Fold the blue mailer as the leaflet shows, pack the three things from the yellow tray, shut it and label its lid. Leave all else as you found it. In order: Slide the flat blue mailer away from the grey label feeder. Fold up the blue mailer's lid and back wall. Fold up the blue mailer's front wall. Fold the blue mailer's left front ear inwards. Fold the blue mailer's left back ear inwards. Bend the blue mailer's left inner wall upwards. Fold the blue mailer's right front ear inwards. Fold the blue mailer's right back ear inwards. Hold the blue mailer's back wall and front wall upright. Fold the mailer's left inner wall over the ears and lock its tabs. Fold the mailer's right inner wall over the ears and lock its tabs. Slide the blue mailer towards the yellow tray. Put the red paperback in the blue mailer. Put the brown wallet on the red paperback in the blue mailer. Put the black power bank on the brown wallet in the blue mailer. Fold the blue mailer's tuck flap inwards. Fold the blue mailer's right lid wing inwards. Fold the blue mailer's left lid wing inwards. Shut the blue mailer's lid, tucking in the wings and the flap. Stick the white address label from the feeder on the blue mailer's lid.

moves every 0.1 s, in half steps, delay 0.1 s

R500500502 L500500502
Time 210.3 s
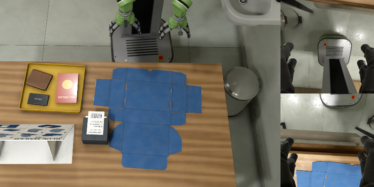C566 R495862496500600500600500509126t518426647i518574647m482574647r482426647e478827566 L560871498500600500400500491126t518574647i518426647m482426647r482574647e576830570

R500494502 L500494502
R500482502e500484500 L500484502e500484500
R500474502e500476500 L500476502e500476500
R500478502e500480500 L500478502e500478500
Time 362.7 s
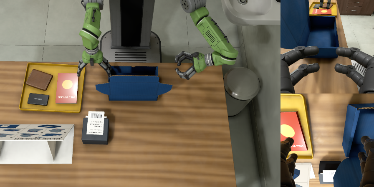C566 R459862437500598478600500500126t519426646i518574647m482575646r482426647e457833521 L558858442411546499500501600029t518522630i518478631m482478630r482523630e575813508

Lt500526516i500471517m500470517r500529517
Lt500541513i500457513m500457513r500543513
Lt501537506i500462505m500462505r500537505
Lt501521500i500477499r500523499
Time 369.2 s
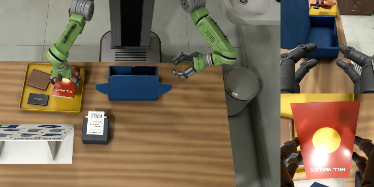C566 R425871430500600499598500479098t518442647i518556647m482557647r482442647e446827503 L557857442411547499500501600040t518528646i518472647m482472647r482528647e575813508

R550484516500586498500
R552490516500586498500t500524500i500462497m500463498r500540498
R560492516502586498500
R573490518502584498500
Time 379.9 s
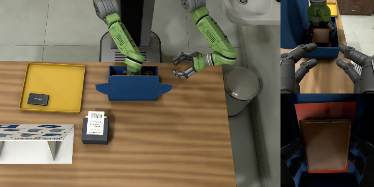C566 R506887433500600500499500400081t518450647i518548647m482547647r482450647e474823503 L557857442411547499500501600040t518528646i518472647m482472647r482528647e575813508

hold
Rt500516500i500474497m500472497r500530497
Rt500506500i500491500m500490500r500510500
Rt500499500i500501500m500501500r500499500
Rt500499500i500501500m500501500r500499500
Rt500499500i500501500m500501500r500499500
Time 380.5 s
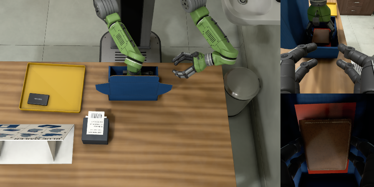C566 R507888433500600500499500400085t518448647i518549647m482549647r482448646e474823503 L558857442411546499500501600040t518528646i518472647m482472647r482528647e575813508

Rt500499500i500501500m500501500r500499500
Rt500498500i500502500m500502500r500498500
Rt500498500
R498494500
R498466502m500501500r500501500
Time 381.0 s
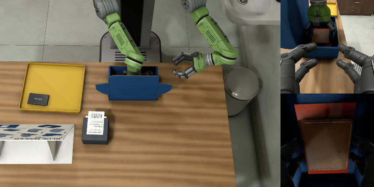C566 R507888433500600500499500400092t518445647i518553647m482553647r482445646e474823503 L558857442411546499500501600040t518528646i518472647m482472647r482528647e575813508

R495432503500498500500t500501500
R477404509500494500500m500501500
R451394512500488500500i500501500
R411424512500476500500t500501500
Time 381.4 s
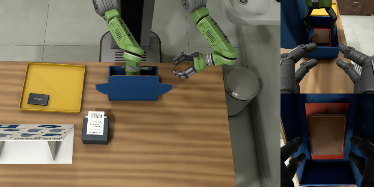C566 R504872433500600499503499400091t518445647i518553647m482553647r482446646e473818504 L558858442411546499500501600040t518528646i518472647m482472647r482528647e575813508

R380464510502462500500
R363490507502454502500
R360496504502450502500
R360498504500450502500
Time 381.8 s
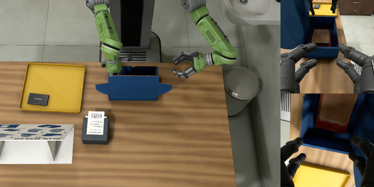C566 R479865435501600499531499405091t518446647i518553647m482553647r482446646e464817509 L557857442411546499500501600040t518528646i518472647m482472647r482528647e575813508

R361500500500452502500
R363506487501452504500
R364510472501450504500
R368514463500450502500
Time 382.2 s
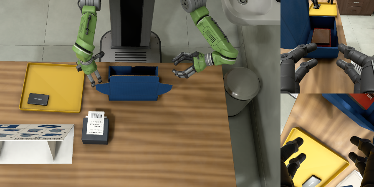C566 R453865434501600499559499419091t518446647i518553647m482553647r482446646e455820509 L558857442411546499500501600040t518528646i518472647m482472647r482528647e575813508

R369514459498452502500
R367516458498452502500
R367514459498452502500
R369514459498452502500
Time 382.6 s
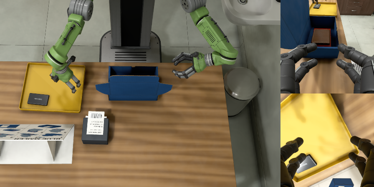C566 R422869424501600501586499449091t518446647i518553647m482553647r482446646e445821498 L557857442412547499499501600040t518528646i518472647m482472647r482528647e575813508

R369514459496452503500
R369514459496452503500
R378512461496456503500
R424504477496472503500
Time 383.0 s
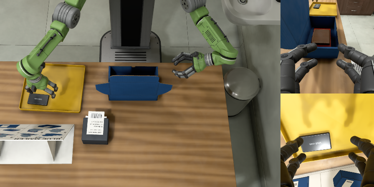C566 R395873415501600501598499482091t518446647i518553647m482553647r482446646e430816485 L557857442412547499499501600040t518528646i518472647m482472647r482528647e575813508

R470498494
R496498503
hold
R503500504t500498500i500503500m500503500r500498500
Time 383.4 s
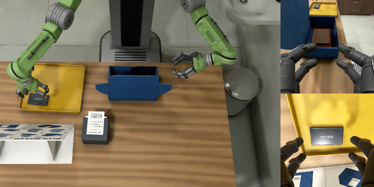C566 R388873412501600500600499490091t518446647i518553647m482553647r482446646e424812481 L557857442412547499500501600040t518528646i518472647m482472647r482528647e574813508

R498520502t500492500i500509500m500509500r500492500
R496540501500502500500t500491500i500510500m500510500r500491500
R496548501
R496546501
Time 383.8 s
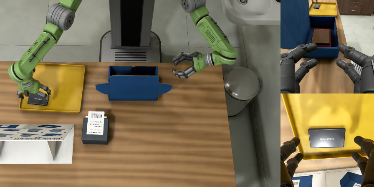C566 R388878412500600500599500490106t518439647i518561647m482561647r482439647e424813481 L557857442411547499500501600040t518528646i518472647m482472647r482528647e575813508

R498544502
R500540502
R500532502
R500522502
